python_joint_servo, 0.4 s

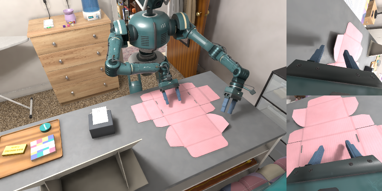R joints 80 19 -98 108 29 -80 92, 512 2 35, 73 8 -68, 11 -99 0, 70. L joints 64 31 -45 55 78 -67 25, 687 236 57, 44 -47 -76, 13 -81 57, 62. Torso joints 357. Base. Camera 1260 -352 805, -73 17 -66, 25 97 -3
right.servo_j([1.388, 0.329, -1.719, 1.880, 0.513, -1.403, 1.609])
right.gripper.move(0.070)
left.servo_j([1.118, 0.550, -0.793, 0.964, 1.362, -1.169, 0.433])
left.gripper.move(0.062)
torso.move(0.357)
base.move(0.000, 0.000, 0.000)

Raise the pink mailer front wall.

right.servo_j([1.341, 0.340, -1.774, 2.085, 0.434, -1.565, 1.743])
left.servo_j([1.035, 0.541, -0.642, 0.893, 1.583, -1.149, 0.337])
left.gripper.move(0.086)
